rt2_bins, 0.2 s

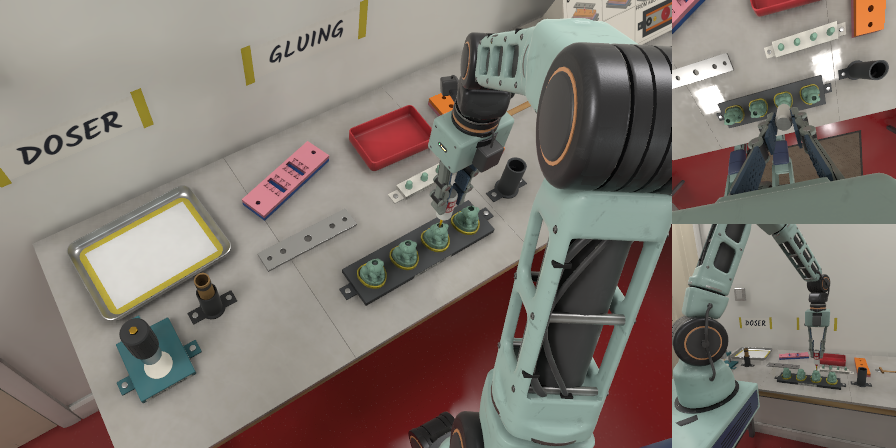R 394 -240 144, 1 1 -100, 1 -100 -1, 25. Base. Camera 37 204 906, 45 -29 -84, -52 -85 1

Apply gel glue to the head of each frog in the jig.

0 128 128 133 128 128 128 220 128 128 128
